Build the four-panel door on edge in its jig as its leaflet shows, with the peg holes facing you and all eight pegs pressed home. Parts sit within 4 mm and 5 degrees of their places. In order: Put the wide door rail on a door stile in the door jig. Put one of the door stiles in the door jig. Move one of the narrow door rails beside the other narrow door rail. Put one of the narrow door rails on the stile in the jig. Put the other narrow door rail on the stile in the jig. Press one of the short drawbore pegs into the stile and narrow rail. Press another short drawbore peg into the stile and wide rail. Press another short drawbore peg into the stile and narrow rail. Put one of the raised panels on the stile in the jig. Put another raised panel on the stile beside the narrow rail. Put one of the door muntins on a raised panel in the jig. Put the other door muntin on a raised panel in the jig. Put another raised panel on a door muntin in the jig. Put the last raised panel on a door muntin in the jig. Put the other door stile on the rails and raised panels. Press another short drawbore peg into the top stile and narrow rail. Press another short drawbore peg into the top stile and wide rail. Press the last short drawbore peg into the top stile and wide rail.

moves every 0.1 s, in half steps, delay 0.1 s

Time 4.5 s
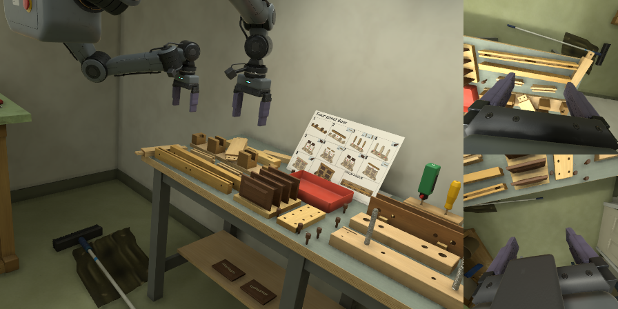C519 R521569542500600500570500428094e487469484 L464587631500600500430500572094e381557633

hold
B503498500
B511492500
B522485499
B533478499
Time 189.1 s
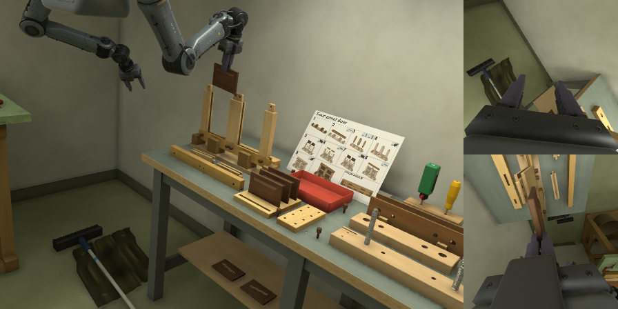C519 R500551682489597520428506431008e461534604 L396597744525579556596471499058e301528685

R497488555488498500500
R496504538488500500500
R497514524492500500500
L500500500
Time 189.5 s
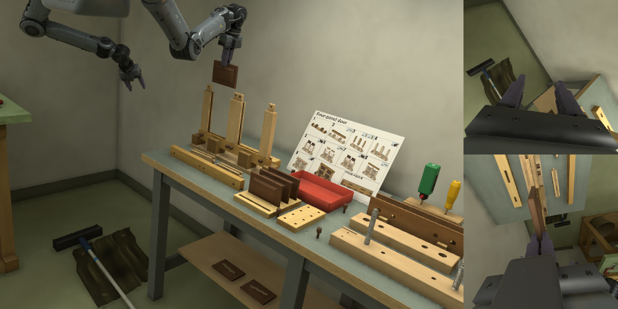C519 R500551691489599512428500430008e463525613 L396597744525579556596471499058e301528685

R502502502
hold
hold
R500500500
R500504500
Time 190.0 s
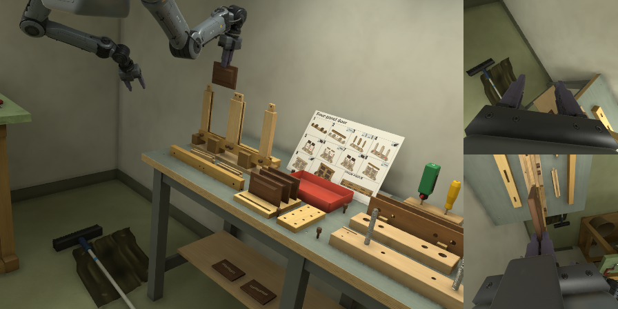C519 R500551691489599512428500430008e463525613 L396597744525579556596470499058e301528685

R500508500
R500510500500500498500
R500510502
R500510500
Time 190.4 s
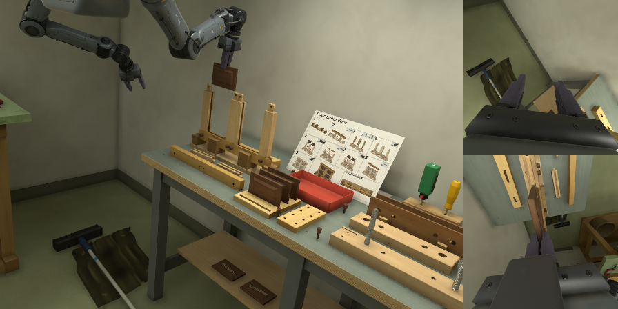C519 R500553692490599512428501430008e462526613 L396597744525579556596470499058e301528685

R500510500
R500510500
R500512500
R500512500
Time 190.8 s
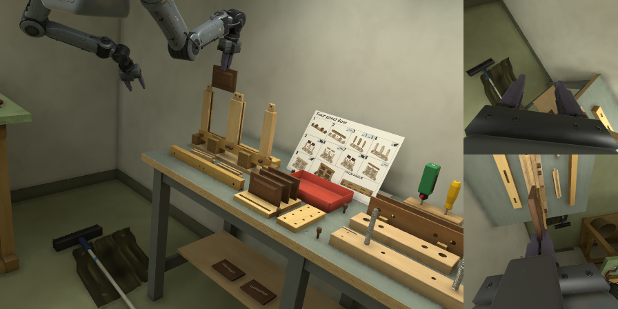C519 R500556692490599512428501430008e461526612 L396597744525579556596470499058e301528685

R500510500
R500508500
R500510500
R500510500
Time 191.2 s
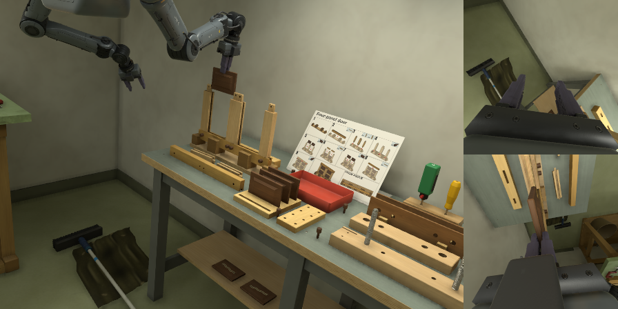C519 R500558691490599512428501430008e461527612 L396597744525579556596470499058e301528685

R500510500
R500510500
R500510500
R500510500
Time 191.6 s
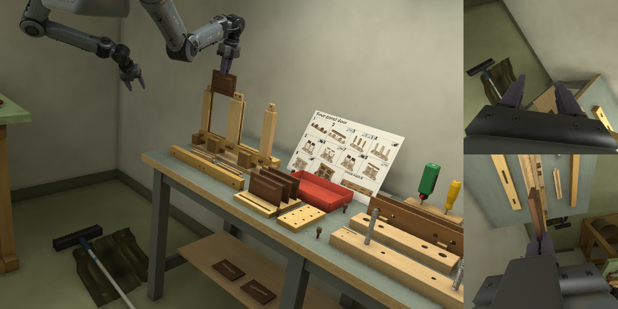C519 R500561691490599512428501430008e460527612 L396597744525579556596470499058e301528685

R500510500
R500510500
R502510500
R502510500
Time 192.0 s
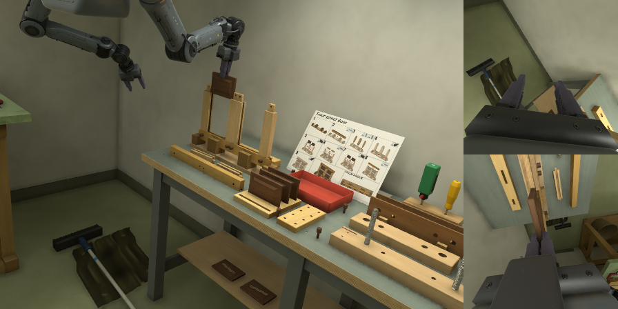C519 R500563692490599512428501430008e459528612 L396597744525579556596470499058e301528685

R500506500
hold
hold
R500528500
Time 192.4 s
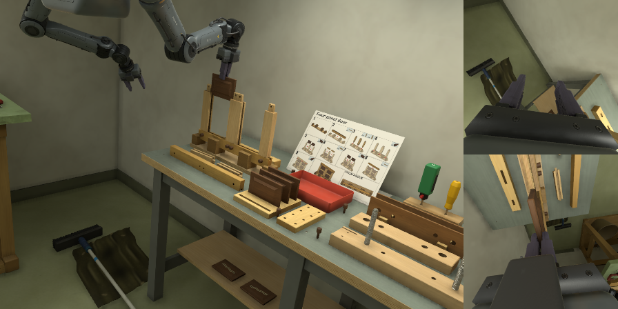C519 R500564692490599512428501430008e459528612 L396597744525579556596470499058e301528685

R500556500
R500568500
R500568500
R500570500
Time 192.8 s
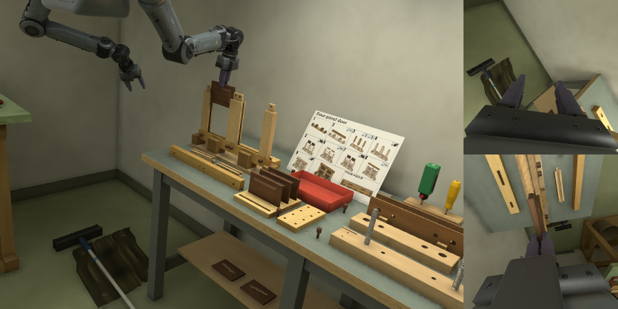C519 R500577692490599512428501430008e456529612 L396597744525579556596470499058e301528685

R500570500
R500568500
R500568500
R502568500
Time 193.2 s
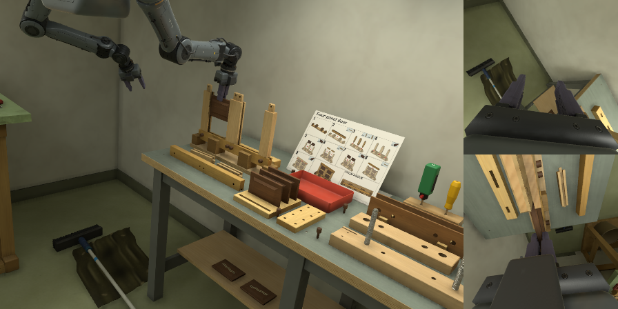C519 R500593691490599512428501430008e454529613 L396597744525579556596471499058e301528685

R502564502
R500552502
R500536500
R502528500
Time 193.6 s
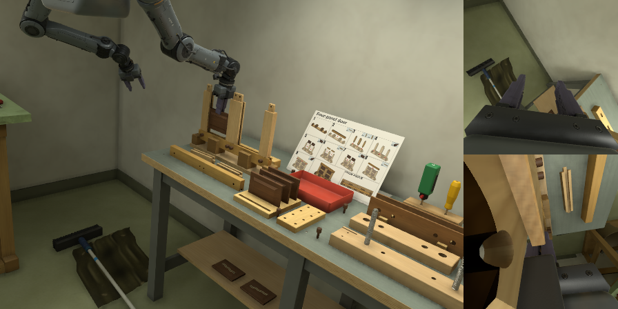C519 R500606692490599512428501430008e456526615 L396597744525579556596471499058e301528685

R502524500
R502518500
R500516500
R500510500
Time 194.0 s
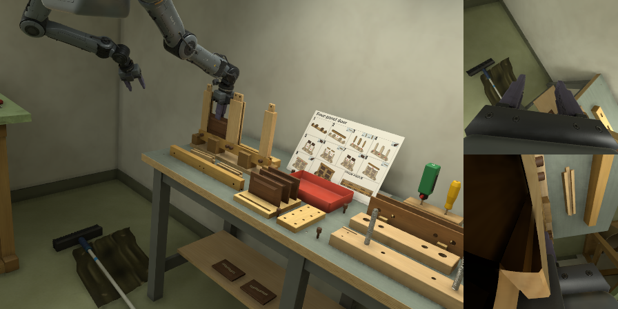C519 R500611692490599512428501430008e458524616 L396597744525579556596470499058e301528685

hold
hold
R500502500500500500514
R500496500500500500513
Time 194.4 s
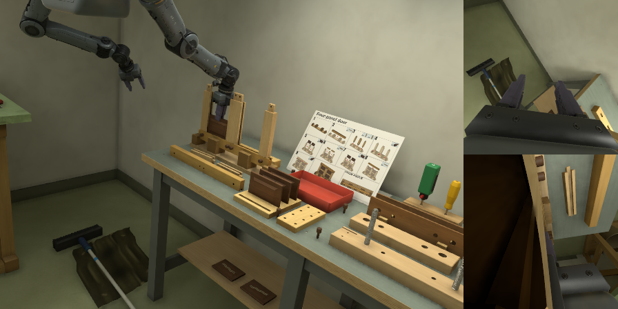C519 R500611692490599512428501430008e459523617 L396597744525579556596470499058e301528685

R503480496
R505462495
R507452495
R505450495
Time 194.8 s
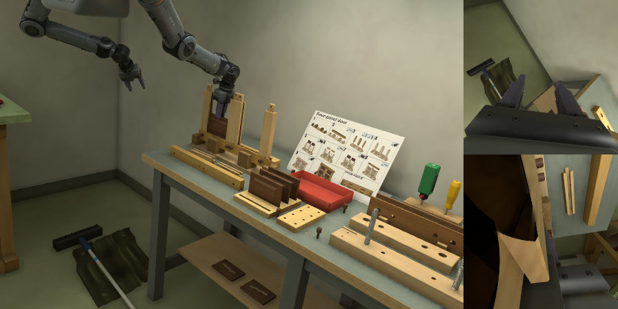C519 R501606691490599512428501430021e456527614 L396597744525579556596470499058e301528685

R501446494500500502500
R502438492501500504500
R505422485501500506500
R510408473500500508500
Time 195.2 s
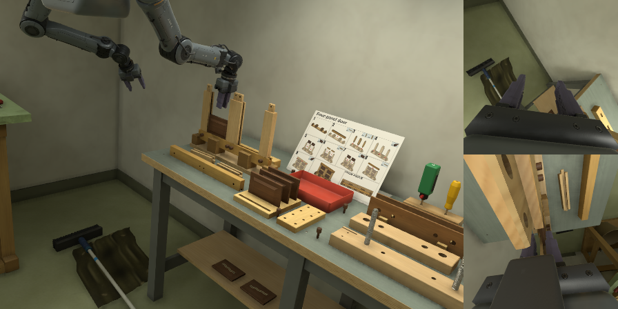C519 R501592689488598513428500430021e455530611 L396597744525579556596470499058e301528685

R516408460502500509500
R522416445502500509508
R526426432503500507500
R532436425505500505500e515526456
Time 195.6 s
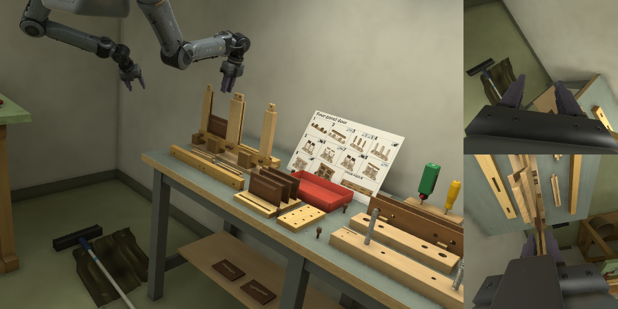C519 R505572679483597515428498430021e459535604 L396597744525579556596470499058e301528685

R537450418510502502500
R541460412513506497500
R543470409518508491500
R543476409519506488500
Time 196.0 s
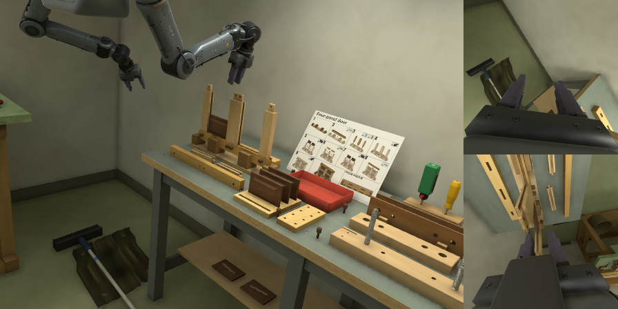C519 R513561661484596525426505433029e458542592 L396597744525579556596470499058e301528685

R544484407517506487500
R546490405515508487500
R546496403511508486500
R545500403507506487500
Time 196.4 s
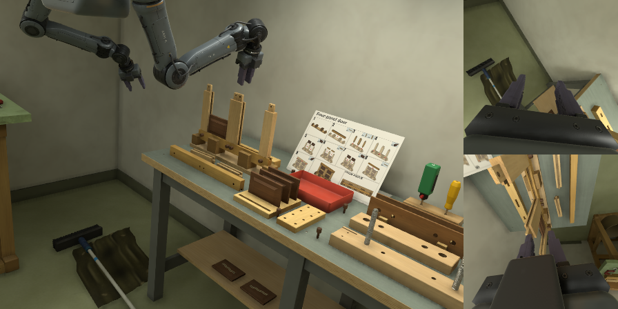C519 R522558640496592538424522439029e453547583 L396597744525579556596470499058e301528685

R545504403502504488500
R545508403499504487500
R543514403496504491500
R542520405493502493500
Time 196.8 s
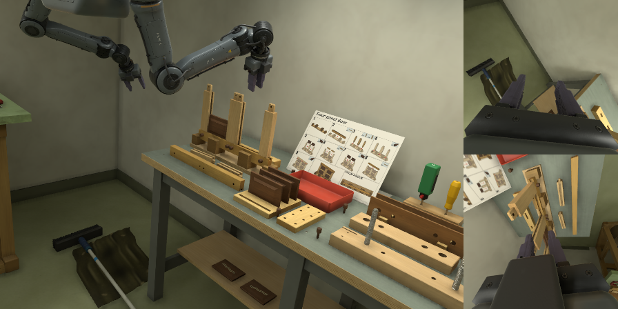C519 R532559618506592539425530441029e453550577 L396597744525579556596470499058e301528685

R540530404491500496500
R536538405487500501500
R533548411486496507500
R531560417487494514500
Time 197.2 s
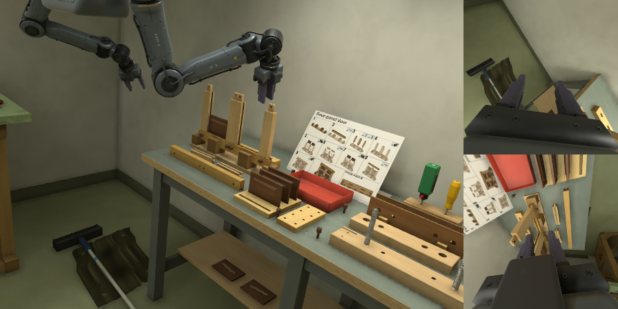C519 R540566597506594532425526439029e456550571 L396597744525579556596470499058e301528685

R526570426486494520500
R518580434487492524500
R513588446489492524500
R510594459492494521500
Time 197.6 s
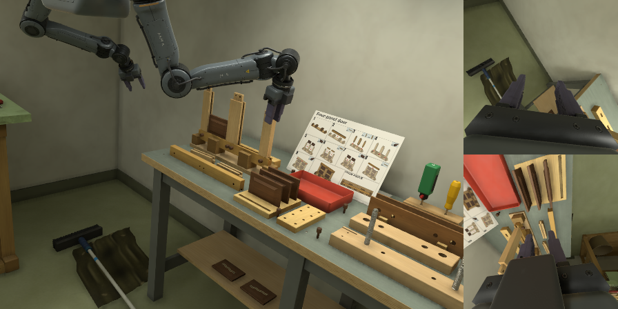C519 R545583581489597524426508433029e465548566 L396597744525579556596470499058e301528685

R508598471494496511500
R508596481496498501500
R504580489496498497500
R503558496
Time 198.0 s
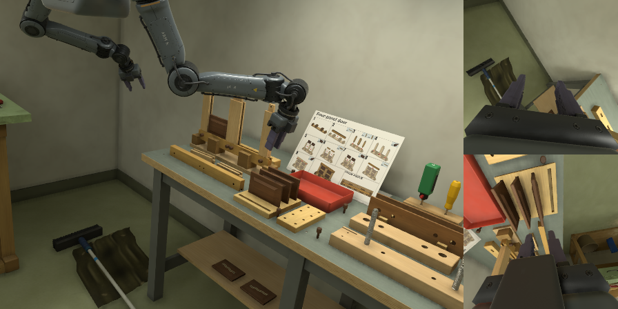C519 R547604575481596519428499431029e468546567 L396597744525579556596470499058e301528685

R502530500499500496500
R500510500
hold
hold
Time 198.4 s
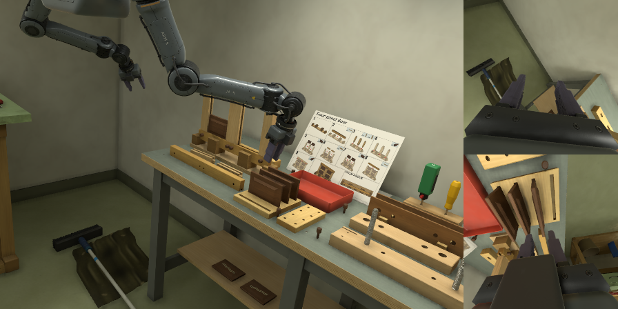C519 R547610575482597518428500430029e468546567 L396597744525579556596470499058e301528685

R497526505
R492552511500500502500
R487562514
R489560512
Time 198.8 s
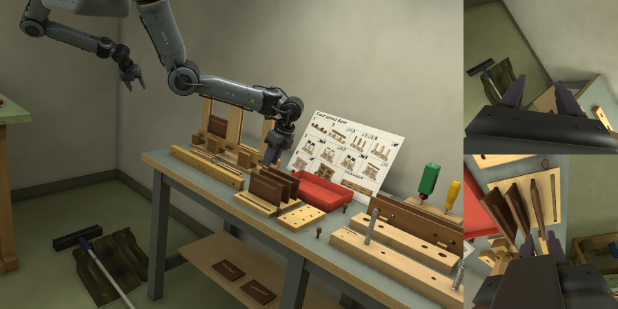C519 R546618576481597518428499430029e468546569 L396597744525579556596471499058e301528685

R490552510
R492540509
R495530505
R497522504
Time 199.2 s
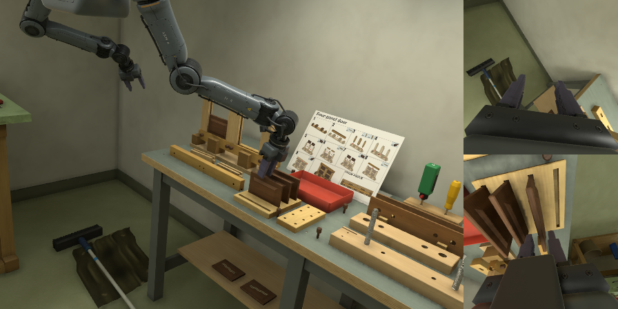C519 R543628578481596518428499430029e469545571 L396597744525579556596470499058e301528685

R500510502
R500502500
hold
R500500500500500500471
hold
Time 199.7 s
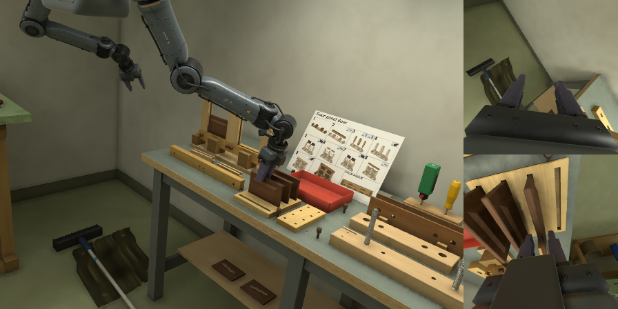C519 R543631579481597518428499430029e470545571 L396597744525579556596470499058e301528685

hold
hold
hold
hold
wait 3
